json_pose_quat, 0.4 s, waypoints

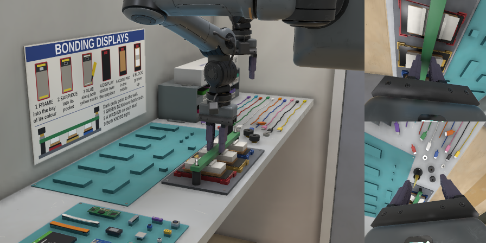R 351 -320 199, 0 0 -100, -81 -59 1, 74. L 305 16 57, 3 1 -100, 100 2 4, 24. Base. Camera -133 1186 476, 40 -87 -27, -91 -42 0
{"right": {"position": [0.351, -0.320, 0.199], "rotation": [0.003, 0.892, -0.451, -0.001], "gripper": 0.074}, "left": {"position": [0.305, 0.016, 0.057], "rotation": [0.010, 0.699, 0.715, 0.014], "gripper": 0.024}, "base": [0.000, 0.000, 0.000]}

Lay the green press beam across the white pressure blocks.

{"right": {"position": [0.352, -0.320, 0.199], "rotation": [0.004, 0.893, -0.451, -0.001]}, "left": {"position": [0.306, 0.016, 0.054], "rotation": [0.009, 0.699, 0.715, 0.014], "gripper": 0.039}, "base": [0.000, 0.000, 0.001]}
